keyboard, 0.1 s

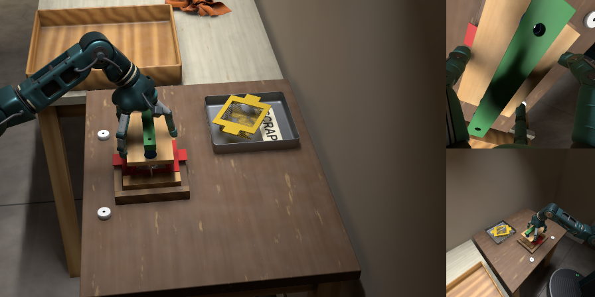R -176 946 1176, 0 100 0, -99 0 -14, 125, tips 0 -82 152, 57 33 154, -55 32 154. Base. Camera 1061, 1 64 77, 100 -2 0

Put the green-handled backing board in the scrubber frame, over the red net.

> f4 x16
